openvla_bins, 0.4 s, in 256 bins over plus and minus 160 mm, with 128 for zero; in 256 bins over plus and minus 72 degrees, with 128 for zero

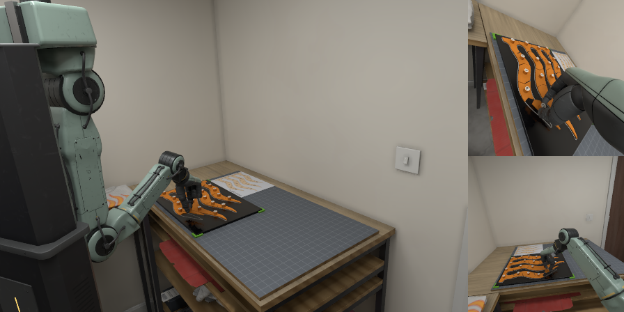R -179 201 1307, 8 95 31, 28 -32 91, 2, tips 20 41 148, 22 71 150, 8 53 81, -13 50 72. Base. Camera 628, -7 -95 -29

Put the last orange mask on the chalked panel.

122 141 136 128 127 128 0 128 128 128 128 128 128 128 128 128 128 128 128 128 128 128
